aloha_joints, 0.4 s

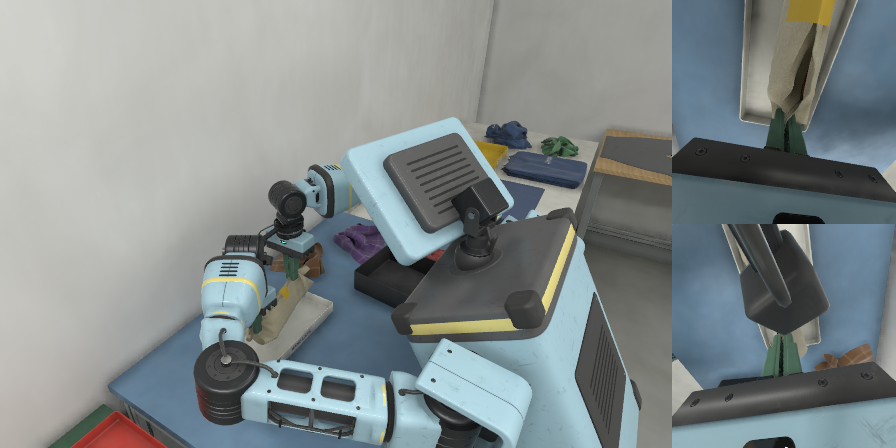R joints 141 4 -99 67 112 -90 -28, 556 13 155, 0 1 -100, 100 0 0, 2. L joints 127 32 -87 90 96 -97 -32, 553 161 99, -1 0 -100, -100 1 1, 3. Torso joints 364. Base. Camera -28 706 821, 47 -72 -50, -84 -54 -1
[2.213, 0.561, -1.521, 1.567, 1.673, -1.688, -0.561, 0.03, 2.454, 0.073, -1.732, 1.178, 1.959, -1.579, -0.489, 0.02, 0.364, 0.000, 0.000, 0.000]

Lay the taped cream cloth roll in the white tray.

[2.212, 0.559, -1.520, 1.552, 1.669, -1.690, -0.574, 0.00, 2.453, 0.063, -1.729, 1.153, 1.955, -1.584, -0.501, 0.00, 0.364, 0.000, 0.000, 0.000]
